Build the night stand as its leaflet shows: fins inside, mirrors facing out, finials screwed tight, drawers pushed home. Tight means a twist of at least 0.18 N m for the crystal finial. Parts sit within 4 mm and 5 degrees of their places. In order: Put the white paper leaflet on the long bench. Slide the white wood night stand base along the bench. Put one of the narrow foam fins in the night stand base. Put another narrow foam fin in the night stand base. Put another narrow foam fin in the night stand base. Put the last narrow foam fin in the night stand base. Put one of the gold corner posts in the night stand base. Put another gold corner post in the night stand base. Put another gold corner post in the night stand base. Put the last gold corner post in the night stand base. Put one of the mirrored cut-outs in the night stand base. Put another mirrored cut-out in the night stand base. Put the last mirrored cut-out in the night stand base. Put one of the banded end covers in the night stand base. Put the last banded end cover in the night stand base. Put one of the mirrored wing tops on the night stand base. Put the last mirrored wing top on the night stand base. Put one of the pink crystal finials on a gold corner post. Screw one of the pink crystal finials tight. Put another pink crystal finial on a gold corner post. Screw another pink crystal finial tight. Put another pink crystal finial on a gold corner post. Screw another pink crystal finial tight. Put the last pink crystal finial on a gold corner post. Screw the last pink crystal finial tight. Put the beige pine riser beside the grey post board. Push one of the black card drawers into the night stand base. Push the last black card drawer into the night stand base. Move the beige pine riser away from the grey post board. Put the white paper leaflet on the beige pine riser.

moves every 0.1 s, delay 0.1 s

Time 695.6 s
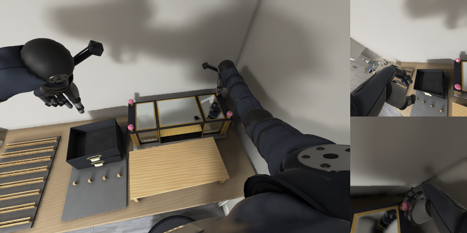C552 R563657421494599491551510585018t507530624i525562625m505562625r490540559l479540553e564602324 L426589329500600500582500443029t515475624i524432625m507431625r490460566l479461560e384540264 E475552

R500499501500501500500t516516495
Rt515516496m500494498r500501499l500501499
R499499501500501500500t515515496i497493498
R499499501500503500500t515516496i497492498r500502499
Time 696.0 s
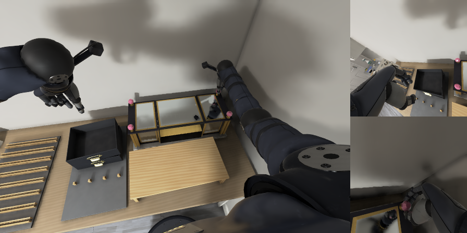C552 R563657421494599491552510585019t508529624i525562625m506562624r490541557l478541551e564602324 L426588329500600500582500443029t515475624i524432625m507431625r490460566l479461560e384540264 E475552

R499499501500505500500
R499499501500508500500
R499499501499509500500
R499499501499507500500t514515496
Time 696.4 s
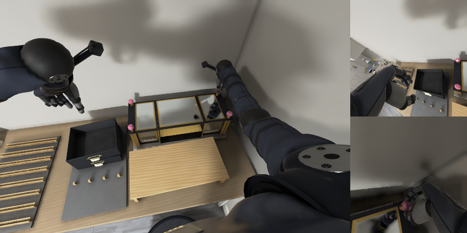C552 R563657421494599492558510581019t508529624i524563625m506562625r490543556l478542551e562601325 L426588329500600500582500443029t515475624i524432625m507431625r490460566l479461560e384540264 E475552

R499499501500504500500
R499499500500503500500t514514497m500495498
Ri498493498
hold
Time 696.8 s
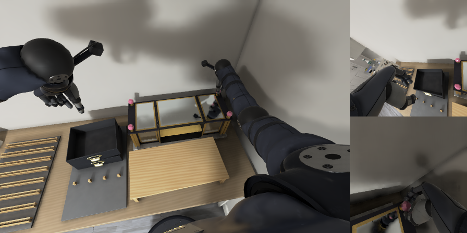C552 R562657421493599492562510578020t512528624i524562626m506563625r490543556l478542551e561601325 L426588329500600500582500443029t515475624i524432625m507431625r490460566l479461560e384540264 E475552

R500500500
hold
R500500500500500500500t507511497i499495498m500496498
Rt502503500i500498500m500499500
R500500500500498500500t500499500i500501500m500501500
R500500500500491500500t500498500i500502500m500502500
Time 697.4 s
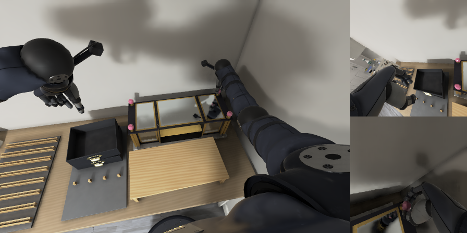C552 R562657421493599492562511578022t513527625i525563626m506564625r490543556l478542551e562601325 L426589329500600500582500443029t515475624i524432625m507431625r490460566l479461560e384540264 E475552

R500500500500482500500t500497500i499504500m500503500
R500500500500467500500t500496500i500505500m500505500
R500500500500454500500t501495500i500508500m500507500r500499502l500500503
R500499500500449500500t501497500i500506500r500498506l501498505e523491500
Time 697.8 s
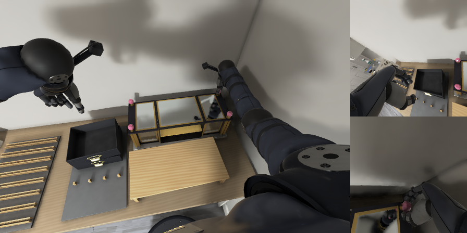C552 R562657421497599490529511595030t513523625i524568626m506568625r490543556l478542551e569602322 L426589329500600500582500443029t515475624i524432625m507431625r490460566l479461560e384540264 E475552

R500500499500452500500t502507500i499495500m500496500r500497510l501497508e521482506
R501499500501463501500i500494500m500490500
R501499500501476501500t501507500i500493500m500495500
R499500500500488501500t500501500i500495500m500495500
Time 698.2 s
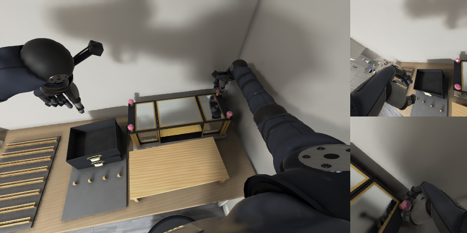C552 R563657421503599490473511596026t515526625i524567626m506566625r490540565l479539559e573597325 L426588329500600500582500443029t515475624i524432625m507431625r490460566l479461560e383540264 E475552

R499500500500497500500t500510497i499494498m500497498r500501499l500500499
R500500500500507500500t502521493i498490496m500492496r500500497l500500497
R500500499500515500500t502523492l501500497
R500499500500522500500t503523493i499490497m500492497r500500497l501501497
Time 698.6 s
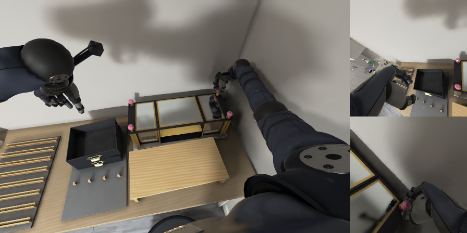C552 R563657421503599490469511595021t514528624i524564625m506563624r490540564l479539558e574597324 L426589329500600500582500443029t515475624i524432625m507431625r490460566l479461560e384540264 E475552

R500499501500526500500t505525492i498488497m500490497r500500497l501501497
R500499501500524500500t507526491i498487496m500489496r500500497
R500499501500520500500t509525491r500500497l500500498
R501499501500512500500t511523493i497490497m499490496r500500497l500500498
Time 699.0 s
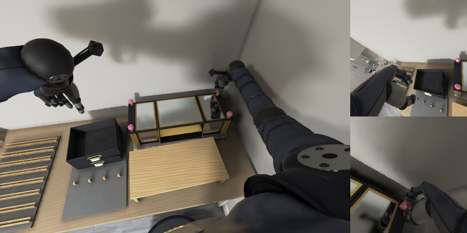C552 R563657421500599490502510599019t509529624i525563625m507564625r491540560l479540554e573600323 L426589329500600500582500443029t515475624i524432625m507431625r490460566l479461560e384540264 E475552

Rt512521493i497492497m499491496l500500498
Rt514520494i497493498m499492497r499501498l500501498
Rt514519495i498493498
Rt512515496i498495498m500494498r500501499
Rt504506499i499498499m500498499r501500500
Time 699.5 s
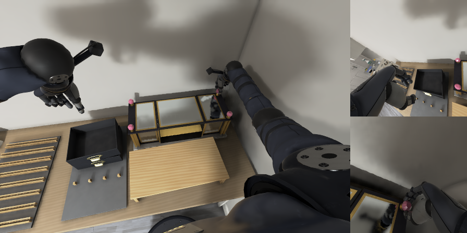C552 R562657421499599490509510599019t510529624i524563625m506564625r490541557l479541552e573600322 L426589329500600500582500443029t515475624i524432625m507431625r490460566l479461560e384540264 E475552

Rt498500500i500501500m500501500r501499501l500499501
Rt498498500i500502500m500502500r500499501
Rt499498499i500503500m500503500
Rt500497499i500504500m500504500
Rt503491500i500509500m500508500r500500503l500500502
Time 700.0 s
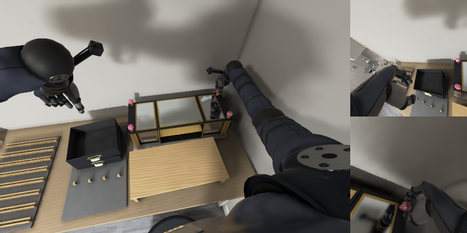C552 R563657421499599490509510599026t508526624i525566625m506567625r491540558l478540552e573600323 L426589329500600500582500443029t515475624i524432625m507431625r490460566l479461560e384540264 E475552

Rt505493500r500500504l501498503
Ri499505500r500499503l501499504
Rt503500500r500500502l500500503
Rr500500502l500500503
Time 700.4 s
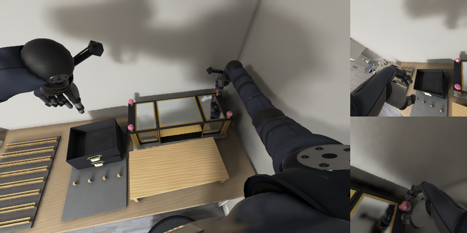C552 R563657421499599490509510599041t513519624i524574625m506574625r491539562l479538556e573600323 L426589329500600500582500443029t515475624i524432625m507431625r490460566l479461560e384540264 E475552

R500494499l500500503
R500486499t501500500r499500502l500500502
R500478500e509494501
R500473500r500500502
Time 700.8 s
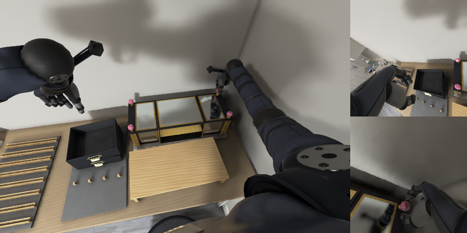C552 R563654421499599490509510599040t514519624i524574625m506574625r491539564l479539559e574600322 L426589329500600500582500443029t515475624i524432625m507431625r490460566l479461560e384540264 E475552

R500474500r500501501
R499480500r500501501
R499489500
hold
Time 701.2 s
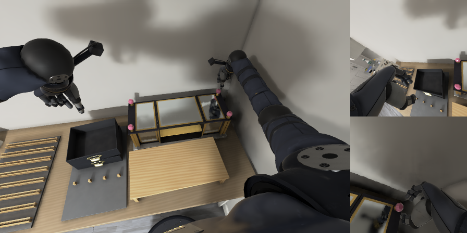C552 R563643421499599490509510599040t515519624i524574625m506574625r490540566l479539559e577597323 L426589329500600500582500443029t515475624i524432625m507431625r490460566l479461560e384540264 E475552

hold
R500509499500499500500t500501500i500499500
R500518499500497500500t501504500i500498500m500499500
R499524499500497500500t500502500
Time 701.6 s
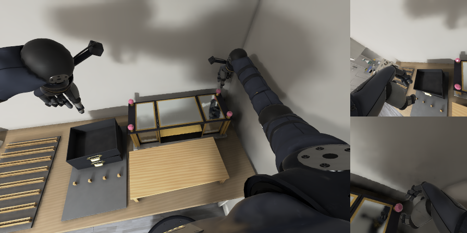C552 R563646421499599490508510599040t515520624i524574625m506574625r490540566l479539559e576598323 L426589329500600500582500443029t515475624i524432625m507431625r490460566l479461560e384540264 E475552

R499523499500498500500t501505500i500498500m500498500
R499522499t500500501i500500501m500499500
R500518500t500504500i500498500m500498500
R500510500t500498500i500501500m500500501
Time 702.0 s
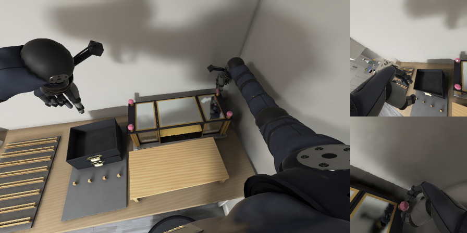C552 R562655420499599489506511599035t515523624i524572626m506572625r490540566l478539559e574600322 L426589329500600500582500443029t515475624i524432625m507431625r490460566l479461560e384540264 E475552

hold
Ri500501500m500501500
hold
Rt500504500i500496500m500495500
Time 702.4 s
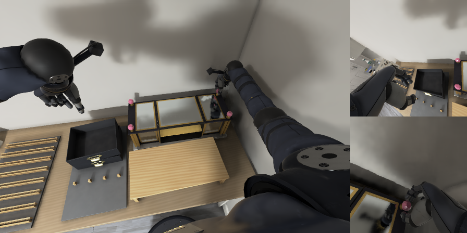C552 R562657420499599489506511599036t515521624i524573625m506572625r490540566l478539559e574600322 L426589329500600500582500443029t515475624i524432625m507431625r490460566l479461560e384540264 E475552

R500500500500499500500t500508500i500491500m500492500
Rt500508499i500496499m500497499r500500499
Rt500501500i500497500m500497500r500500501
Rt500503499i500497499m500498499r500500501
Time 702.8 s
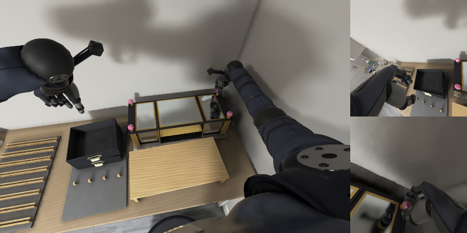C552 R562657420499599489505511599025t515527624i524567625m506566625r490540566l478539559e574600322 L426589329500600500582500443029t515475624i524432625m507431625r490460566l479461560e384540264 E475552

Rt501515496i499491498m500492498r500500498l500501498
Rt503527491i498486496m500487495l501500497
Rt503529489i498484495m500486494r500500497l501501497
R500499500500501500500t503530488m499486494r500500497l501501497
R500499500500504500500i497484495r500500497
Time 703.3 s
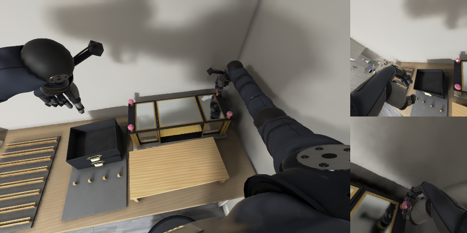C552 R562657420499599489505511599020t515529624i524564625m506564624r490540564l479539557e574600322 L426589329500600500582500443029t515475624i524432625m507431625r490460566l479461560e384540264 E475552

R500499500500508500500t503528489i497485495r500500497l500500498
R501499500500513500500t504527490i497486496m500487495r500500497l500500498
R501499500500517500500t505525491i498487496m500488495l500500498
R501499500500519500500t506523491i498488496r500501497l500501498
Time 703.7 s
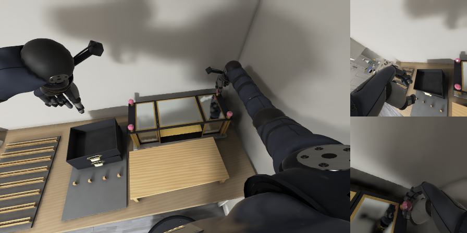C552 R562657420498599490519511598020t512529624i524563625m506564625r490540559l479540553e572601322 L426589329500600500582500443029t515475624i524432625m507431625r490460566l479461560e384540264 E475552

R501499500500520500500t508522493i498490497m500489496l500501498
R501499500500522500500t509520494
R501499499500524499500t511519494i498492497m499489496r499501499l500501499
R500499499499520499500t512519494m499490496
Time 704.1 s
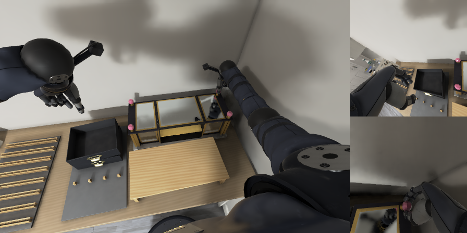C552 R562657421494599491548510587020t509529624i524562625m507565625r490541557l478541551e568601324 L426589329500600500582500443029t515475624i524432625m507431625r490460566l479461560e384540264 E475552

R499499499499514500500t513518495i498493498r500502499
R500499500500508500500i497492498m500492497
Rt512519494m499491496
Ri497492497
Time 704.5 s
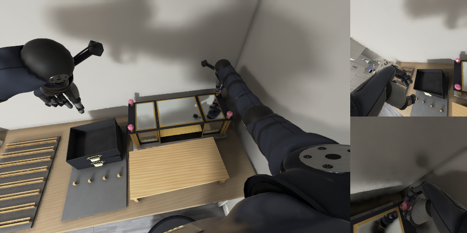C552 R562657420493599492562510578020t512529624i525562625m506564625r490543556l478542551e565600325 L426589329500600500582500443029t515475624i524432625m507431625r490460566l479461560e384540264 E475552

hold
hold
R500499499500504500500t512520493
R500499499500507500500t512521493i498491497m500490496
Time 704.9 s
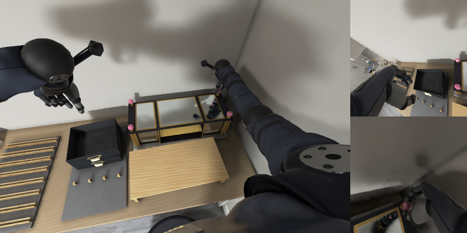C552 R562657420493599492563510577020t512529624i524563625m505564625r490543556l478542551e565600325 L426589329500600500582500443029t515475624i524432625m507431625r490460566l479461560e384540264 E475552

R501499499499508500500t512521493
R501499499499507500500i498490497m500489496
R500499499500505500500t513521493
hold
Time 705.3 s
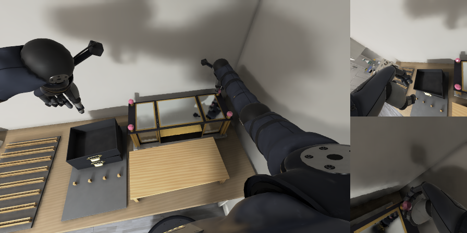C552 R562657420493599492569511572019t512529624i525562625m506565625r490543556l478542551e563599326 L426589329500600499582500443029t515475624i524432625m507431625r490460566l479461560e384540264 E475552

hold
hold
hold
R501500500500504500500t513520494i497491497
R501500500500507500500
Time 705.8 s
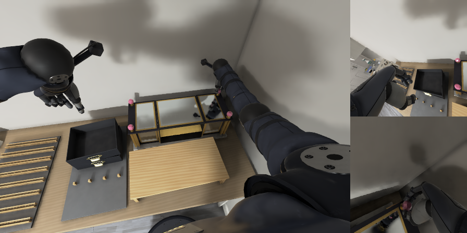C552 R562657420492599493570510571019t513530624i525562625m506565625r490543556l478542551e563599326 L426589329500600500582500443029t515475624i524432625m507431625r490460566l479461560e384540264 E475552

R500499499499508500500
R501500499499508500500
R501500499
Rt512519494i497492497m500490496
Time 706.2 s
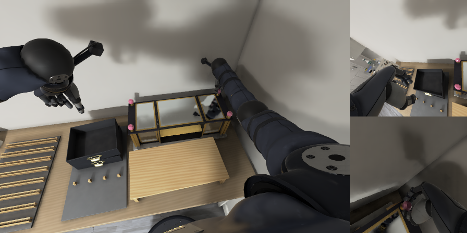C552 R562657420492599493576511564020t514529624i524562625m506564625r490543556l478542551e560597328 L426589329500600500582500443029t515475624i524432625m507431625r490460566l479461560e384540264 E475552

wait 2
Rt506510498i499495499m500495499
Rt501500500i501500500m499500500
Rt500499500i500501500m500501500
Rt500498500i500503500m500502500
Rt500497500i499504500m500504500
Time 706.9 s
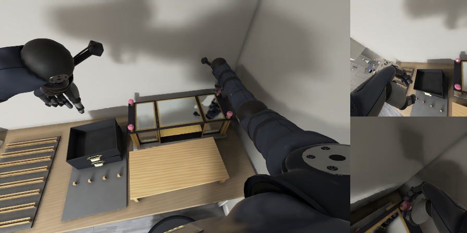C552 R562657420492599493577511563024t514527624i525565625m506567625r490543556l478542551e560597328 L426589329500600500582500443029t515475624i524432625m507431625r490460566l479461560e384540264 E475552

Rt501492500i500508500m500508500r500499502l500499501
Ri499509500r500497503l501497503
Ri499506500r500498506l500499504
Rr500499504l500499503
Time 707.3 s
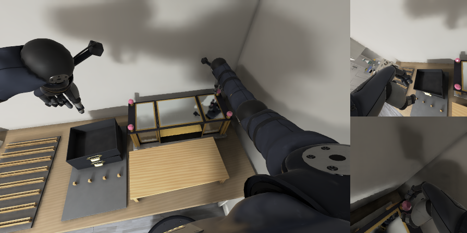C552 R562657420492599493577511563039t514520624i524574625m506574625r490541559l479540553e560597328 L426589329500600500582500443029t515475624i524432625m507431625r490460566l479461560e384540264 E475552

Rr500500503l500501504
R500496500r500500502l501499504
R500489500r500500502l501499504
R500481500r500500502
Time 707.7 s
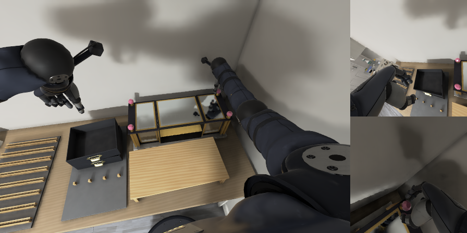C552 R562656420492599493577511563041t515519624i523575625m506574625r490540563l479539558e560597328 L426589329500600500582500443029t515475624i524432625m507431625r490460566l479461560e384540264 E475552

R500474500r500500502
R500474500r500500502
R500478500
R500486500
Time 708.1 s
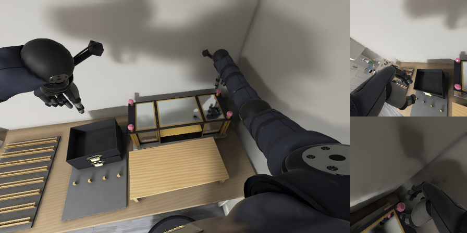C552 R562645421492599493577511563041t515519624i523575625m506574625r490540566l479539560e563596328 L426589329500600500582500443029t515475624i524432625m507431625r490460566l479461560e384540264 E475552

R500493500
hold
hold
hold
R500501500500495500500t501503500i500499500m500498500
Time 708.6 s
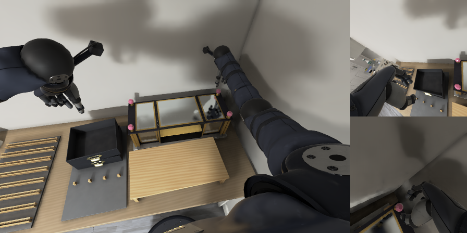C552 R562643421492599493577511563041t515519624i523575625m506574625r490540566l479539560e563596328 L426589329500600500582500443029t515475624i524432625m507431625r490460566l479461560e384540264 E475552

R500503500500489499500t501508499i500497500m500496499r500500498l500501498
R500505499500482499500t500503500i500499500m500499500r499500500l500501500
R500506499500475500500t500498500l500500501
R500506500500471501500r500500501
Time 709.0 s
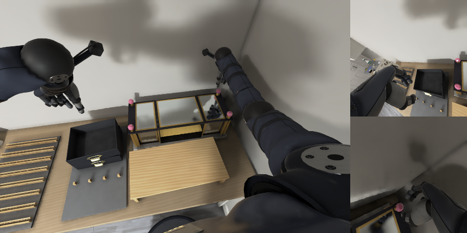C552 R562645420494599491563510577034t515524624i523573625m506572625r490540565l479540559e568599325 L426589329500600500582500443029t515475624i524432625m507431625r490460566l479461560e384540264 E475552

R500506500500470501500e521502492
R500506500501469500500e519500493
R500507500501469500500e515499495
R500506500500469501500
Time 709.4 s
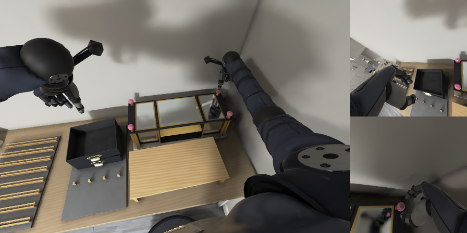C552 R562647420498599490528510595038t515520624i523573625m506573625r490540566l479539560e574599323 L426588329500600500582500443029t515475624i524432625m507431625r490460566l479461560e384540264 E475552

R500507499500470500500
R500506500500470500500
R500507499500471500500t500501500
R500509500500478500500t500505500i500498500m500497500r500500499l500500499
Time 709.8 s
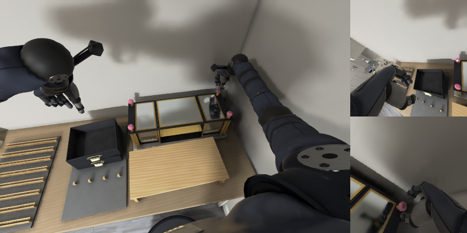C552 R562650420502599489483511598038t515520624i523573625m506573625r490540566l479539560e577597323 L426589329500600500582500443029t515475624i524432625m507431625r490460566l479461560e384540264 E475552

R500511500500486500500t500500501i501500500m501500500r500500501
R500513500500493500500t500499500i500499500
R500513500m500501500r500500501
R500509499
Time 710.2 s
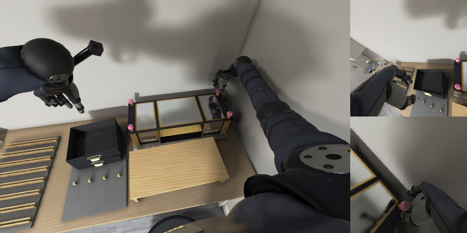C552 R563654420505599490461511591036t515522625i524573625m507572625r490540566l478539559e575595326 L426589329500600500582500443029t515475624i524432625m507431625r490460566l479461560e384540264 E475552

R500503499
hold
hold
Rt500508500i500492500m500491500
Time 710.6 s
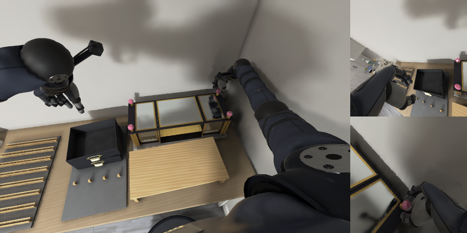C552 R563657420505599490461511591037t515521624i524572625m506573625r490540566l478539559e574595326 L426588329500600500582500443029t515475624i524432625m507431625r490460566l479461560e384540264 E475552

R500500500t500503500i500499500m500498500r500500499
Rt501513498i499494499m500494498r500500498l500500499
Rt500504500i500499500m500495500r499500500l500500501
Ri500501500m500496500r500500501
